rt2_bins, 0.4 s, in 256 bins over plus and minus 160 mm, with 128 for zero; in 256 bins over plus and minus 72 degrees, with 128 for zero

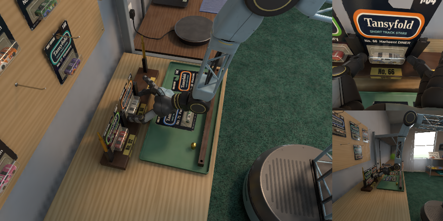R 908 -32 849, 90 -9 -43, -9 -100 1, 102, tips 0 -65 176, 30 125 156, 0 61 179, -30 125 156. Base. Camera 682 560 1700, 10 -56 -82, -99 -15 -2

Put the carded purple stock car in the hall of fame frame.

0 96 119 143 128 151 128 77 128 127 128 128 128 128 128 130 128 128 128 128 128 128 128
